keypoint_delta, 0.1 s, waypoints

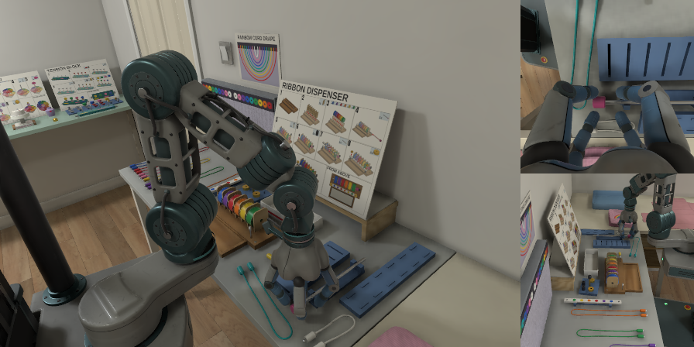R 34 567 505, 0 100 0, 99 0 -14, 49, tips 0 -34 158, 33 0 157, 0 34 158, -33 0 158. Base. Camera 605, -4 46 89, 100 9 0

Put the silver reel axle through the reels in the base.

R499509500505501499496501499t500500500i500500499m500500499r500500501 B500500500
